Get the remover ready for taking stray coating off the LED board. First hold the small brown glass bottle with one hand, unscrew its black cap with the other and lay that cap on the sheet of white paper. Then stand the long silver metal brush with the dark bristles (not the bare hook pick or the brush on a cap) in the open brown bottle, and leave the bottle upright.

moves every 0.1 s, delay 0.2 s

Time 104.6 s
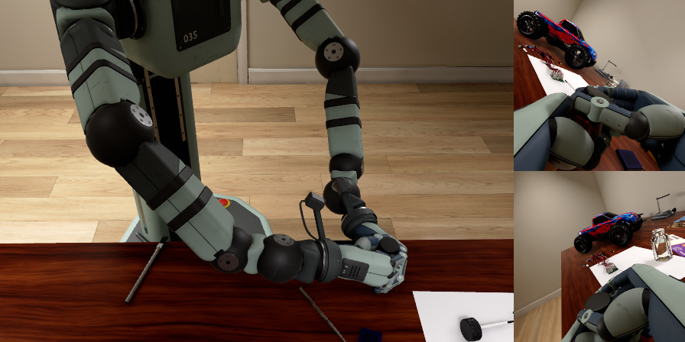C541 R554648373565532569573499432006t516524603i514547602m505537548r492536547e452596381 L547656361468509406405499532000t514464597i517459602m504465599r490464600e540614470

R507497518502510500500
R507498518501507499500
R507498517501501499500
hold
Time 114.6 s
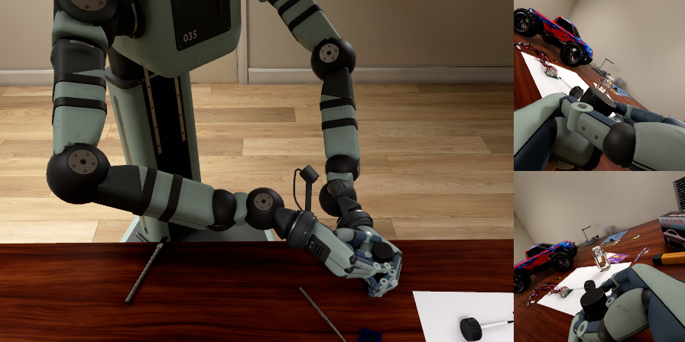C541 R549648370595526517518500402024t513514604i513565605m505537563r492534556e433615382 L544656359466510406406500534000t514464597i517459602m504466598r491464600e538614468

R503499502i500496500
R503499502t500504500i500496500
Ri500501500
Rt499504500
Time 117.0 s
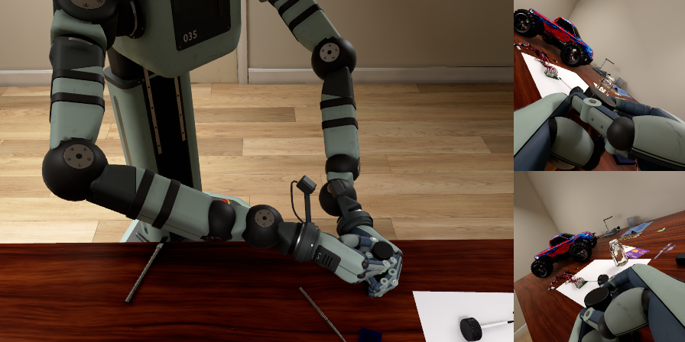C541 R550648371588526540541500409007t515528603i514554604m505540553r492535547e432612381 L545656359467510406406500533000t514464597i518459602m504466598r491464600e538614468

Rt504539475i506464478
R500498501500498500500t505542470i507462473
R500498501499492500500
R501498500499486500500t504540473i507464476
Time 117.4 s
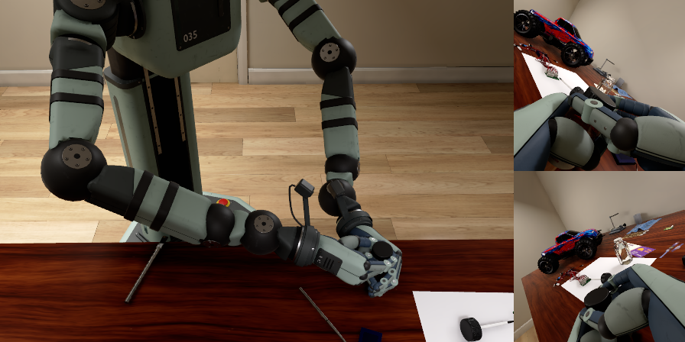C541 R550648371587526542544500410007t515527603i514554604m505539552r492536546e432612381 L544656359467510406406500533000t514464597i518459602m504466598r491464600e538614468

R501498500500482500500t501535479i505469483m500499501 Lt506476486i498522487r500503497
R501498500500483500500t500532482i505472486
R500498500500489501500t499531483i504474487
Rt500536479i505470484 Lr500499500
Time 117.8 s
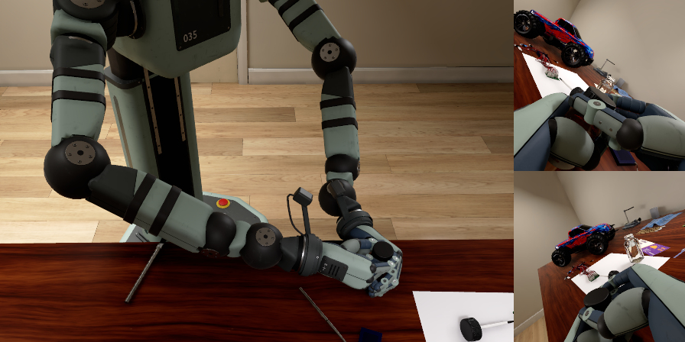C541 R550648371578526556558500419006t516527603i514552603m505538550r492536546e434610380 L545656359468510406405500533000t514464597i517459603m504466598r491465599e538614468

Rt501540474i506467479
Rt503543470i507464475
R500498501500497500500t502542471
R502498499499491500500 Li498523486r499499501
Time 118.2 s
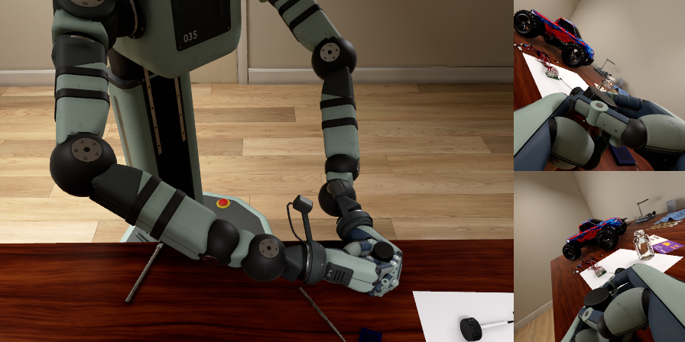C541 R550648371573526563565501424006t516527603i514552603m505538549r492536546e436609380 L545656359468510406405500532000t515463597i517458603m504466598r491464598e538613468

R503498498499485500500t500539476i505468480
R503498498500488500500t499535480i505472484
Rt500539475i505468480
Rt501542471i506465476 Lt505477487r501502500
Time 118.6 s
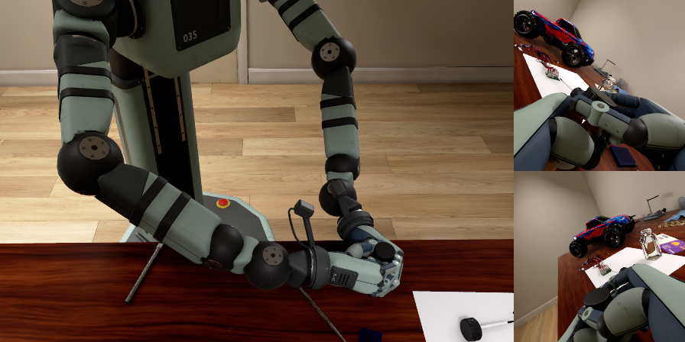C541 R551648371566526570573500431005t517527603i514551603m505538548r492536546e440609381 L545656359468511406405500532000t515463597i517458603m504466598r490463599e538613468

Rt501543470
R499498500t500535481i504473484m500500502
R498498501t499513496i501490496m500500501
R497498502t500499500i500501500
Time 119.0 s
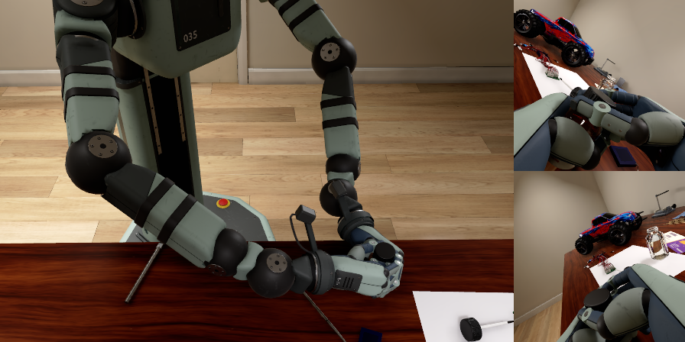C541 R551648371564526572575500434006t517526604i515550603m505538549r492536546e442609381 L545656359468511406405499533000t515463597i517458603m504466598r491463600e538613468

hold
R498497502
R496493499499501501500t500500499i500500499
R493487496498503503500t500498499i500503500m500499501r500500501
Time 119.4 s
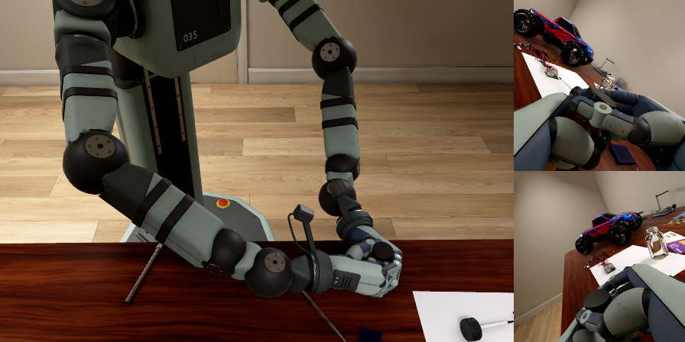C541 R550648371564526573575500434010t517523604i514553603m505538549r492536546e441608381 L544656359467510406406500533000t515463597i517458603m504466598r491463600e538613468

R493484495496506508500t499491500i500508501m500499504r500499503
R494484495493508513500t497487500i499514501m500497506r500499504 Lt505477486r500503498
R495486498491508515500t497486501i499517501m500499508r500499504
R497488500491507516500t497489501i499514501r500499505
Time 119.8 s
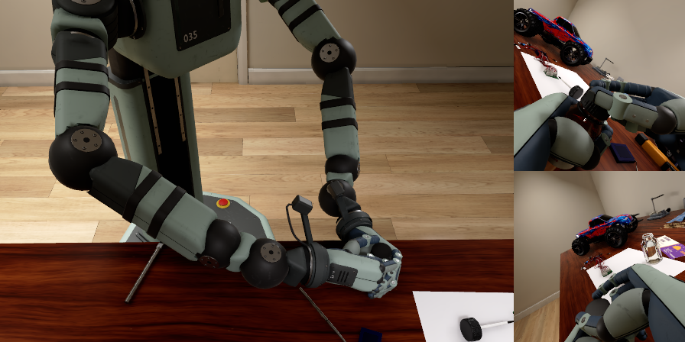C541 R548644369565531569572502431015t516519604i514558604m505537551r492536547e437603378 L544657359467510406406500534000t515463597i517458603m504466598r491463600e538614468

R498489500492507516500t498494500i499507500m500501505r500499504 Lr500501500
R499488500492507516500t499498500i500501500m500501504r500499504e507476499
R499489501491507516500i500498500e512479500
R500490501491507515500
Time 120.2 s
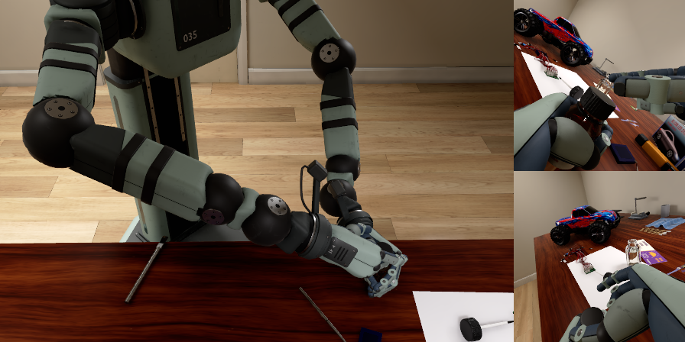C541 R547639367563554556562508422038t513505605i513575605m505536559r492534553e434590375 L544657359466510406406500534000t514463597i517458603m504466598r490464599e538614469

R500492502491507515500
R501494503491507516500
R502495504491507516500
R503496504492507515500
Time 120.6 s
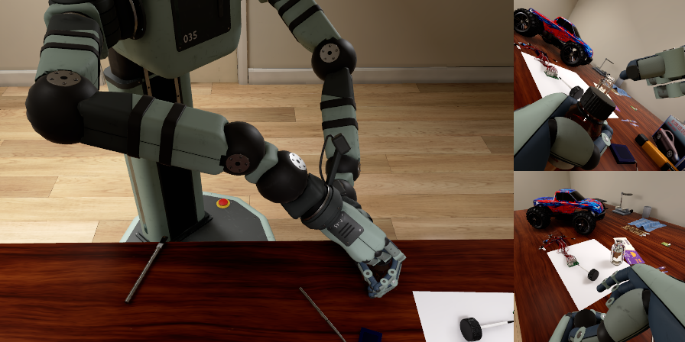C541 R546636366553573542551511415038t513505604i513574605m505537562r492533556e439581376 L544656359467510406406500534000t514463597i517458603m504466598r490463600e538614469

R503497504492507516500
R503498505491507516500
R503499505491507516500
R503499505491507516500
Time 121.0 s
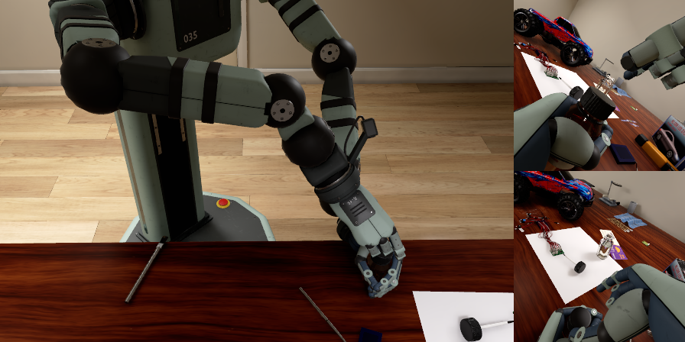C541 R547635367538588527540511409038t513505604i513574605m505537562r492533556e452572381 L544656359466510406406500534000t514463597i517458603m504466598r490463600e538614469

R503499505491507515500
R504500505491507515500
R503501504491507516500
R503500505492507515500
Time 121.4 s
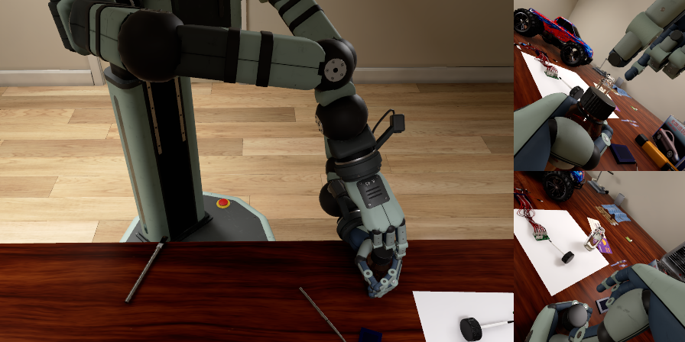C541 R547635367518598512528506404038t513505604i513573605m505537562r492533556e468567391 L544656359467510406406500534000t514463597i517458603m504466598r490463600e538614469

R502499504495505509500
hold
hold
hold
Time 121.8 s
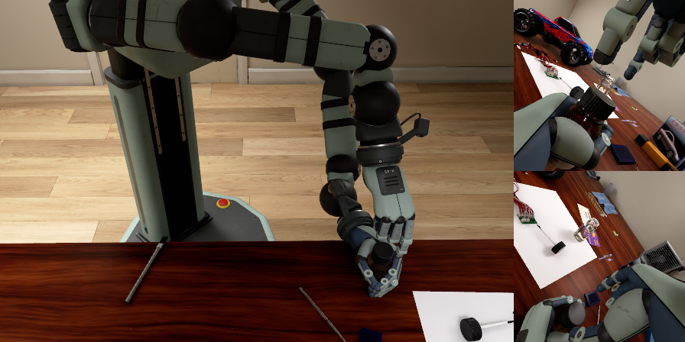C541 R549636369500600501518501402038t513505604i513573605m505537562r492533556e483569405 L545656359466510406406500534000t514463597i517458603m504466598r490463600e538614469

Lt504477487r501503499
hold
Ri500501500m500500501
Rt500497500i501505500m499501510
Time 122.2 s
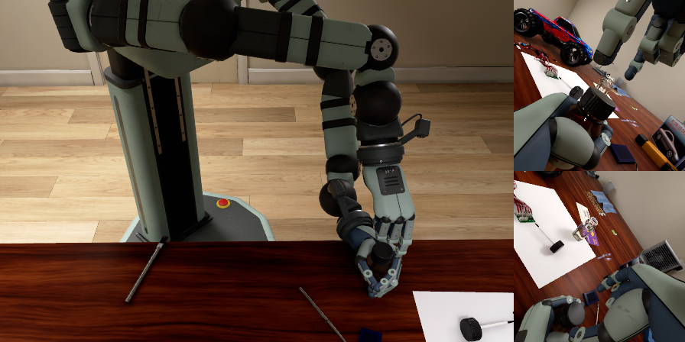C541 R548636368500600500518500402038t513505604i513573605m505537562r492533556e483569406 L544656359466510406406500534000t514463597i517458603m504466598r490463600e538614469

Rt500491500i504510500m499509527
Rt500487499i505513499m499533539
Rt500488499i506510499m501550531
Rm501542514
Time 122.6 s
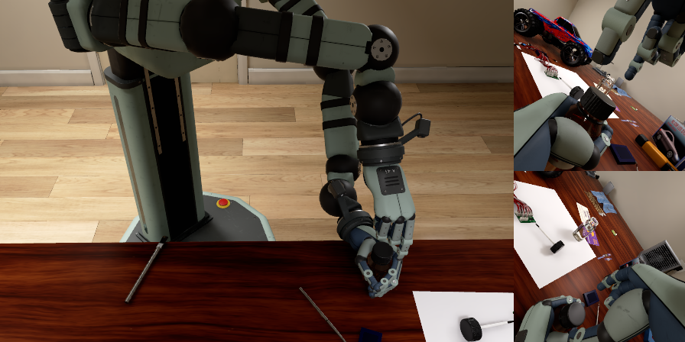C541 R548636368500600500518500402044t513501605i514579605m504537575r492533556e483569406 L545656359466510406406500534000t514463597i517459603m504466598r491463600e538614469

Rm501524502
hold
Lt504478486i498522486
R498503501t500508501i500497501m500496500 Lr500503498
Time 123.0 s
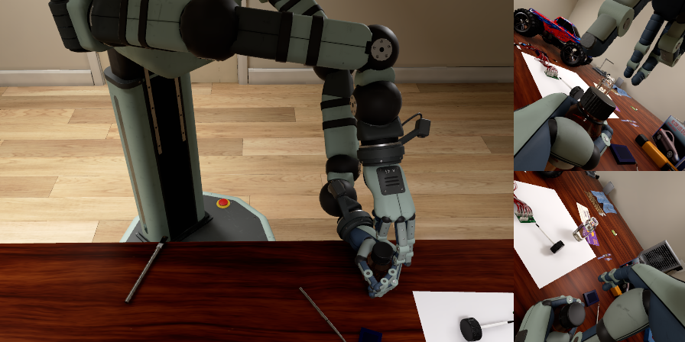C541 R548636368500600500518500402081t513490603i520589604m505587606r492533556e483569406 L545656359466510406406500534000t514463597i517459603m504466598r491463600e538614469

R497511502t500509501i500495501 Lt505478487i498522487
R497517502t500508501m500496500
R497518502t500506500i500495500m500496500
R498516501t500505500i500496500m500496500
